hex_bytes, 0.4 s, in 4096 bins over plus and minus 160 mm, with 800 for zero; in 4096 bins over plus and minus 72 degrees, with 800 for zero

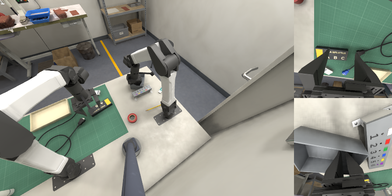R -65 615 520, -17 98 -7, 37 0 -93, 12. L -309 521 244, 0 100 -6, -82 -3 -58, 75. Camera 632, 0 84 54, 100 0 0

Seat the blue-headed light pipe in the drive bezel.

800800800800800800FA1800800800800800800000
